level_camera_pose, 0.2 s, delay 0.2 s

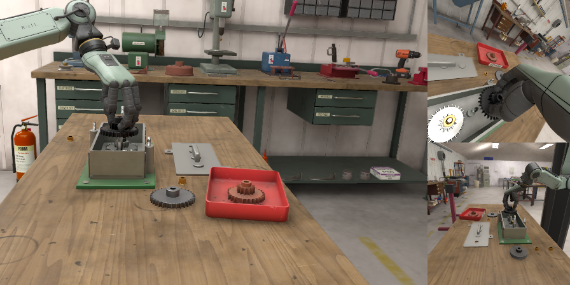R -214 235 1014, 0 100 -1, 77 -1 -64, 33, tips 21 30 149, 31 83 150, 7 82 150, -13 51 68. Base. Camera 364, 1 26 96, 100 -6 0
R446559503500600499577499436033t500500500i500500500m500500500r500500500 B500500500

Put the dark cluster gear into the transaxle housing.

R445560514500600500577500436018t501535487i498484496m500480491r499501499
